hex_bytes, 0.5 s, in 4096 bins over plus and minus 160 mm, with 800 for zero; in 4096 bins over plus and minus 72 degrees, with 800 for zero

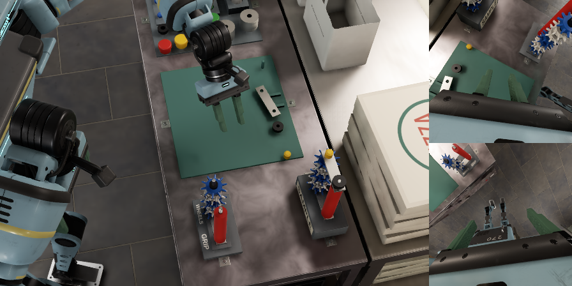R -232 930 461, 0 100 0, -21 0 -98, 110. L 45 1219 793, 24 84 -48, -89 -1 -46, 36. Base. Camera 1334, 0 86 52, 100 0 0

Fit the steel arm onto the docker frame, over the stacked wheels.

8008008008008008000004C335F85F7EB80A822AD0800800800
